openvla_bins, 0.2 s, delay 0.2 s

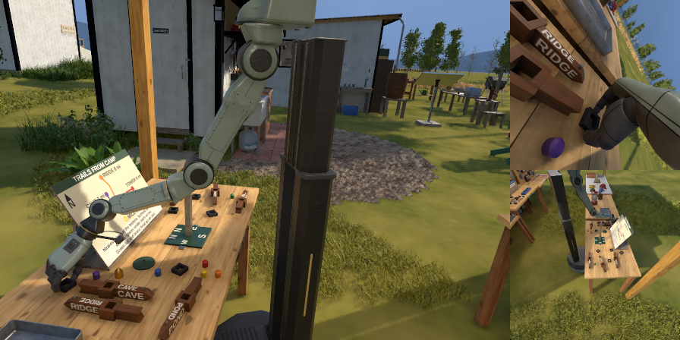R -621 369 1048, -37 84 40, -37 26 -89, 26, tips 18 24 149, 20 86 150, 8 52 89, -13 49 79. Base. Camera 740, 5 -94 -33

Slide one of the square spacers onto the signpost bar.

128 127 128 128 128 128 20 129 133 127 128 124 127 128 128 125 128 128 126 128 128 128
